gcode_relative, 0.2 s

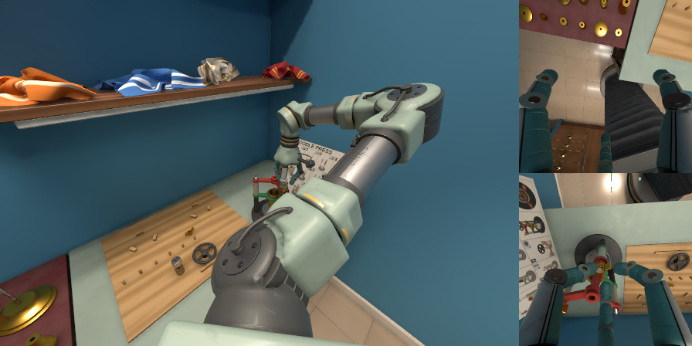R -7 -648 250, 0 0 -100, 96 29 0, 29, tips 0 -23 147, 19 12 146, -19 11 146. L 451 -29 325, 0 0 -100, 0 -100 0, 142, tips 0 82 147, 71 -41 147, -71 -41 147. Base. Head -84 32. Camera 32 -92 635, 9 -84 -53, -99 -10 0

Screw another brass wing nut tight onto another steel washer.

T1 G91 G1 X-4.8 Y-0.7 Z0.6 A0.2 B-0.1 C24.0 S29.1
